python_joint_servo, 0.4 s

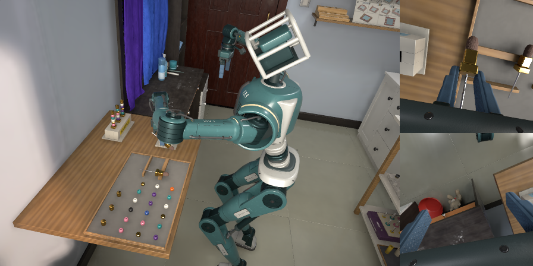R joints 124 72 -88 125 -60 111 -121, 302 -291 300, 0 0 -100, 0 100 0, 110. L joints 103 44 -108 107 101 -80 71, 425 180 110, -8 -2 -100, -19 98 0, 23. Torso joints 330. Base. Camera -13 1121 883, 23 -79 -57, -94 -34 10
right.servo_j([2.158, 1.260, -1.527, 2.177, -1.048, 1.945, -2.117])
right.gripper.move(0.110)
left.servo_j([1.805, 0.768, -1.890, 1.867, 1.769, -1.401, 1.235])
left.gripper.move(0.023)
torso.move(0.330)
base.move(0.000, 0.000, 0.000)

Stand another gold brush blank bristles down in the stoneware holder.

left.servo_j([1.878, 0.633, -1.918, 2.030, 1.515, -1.312, 1.577])
left.gripper.move(0.014)
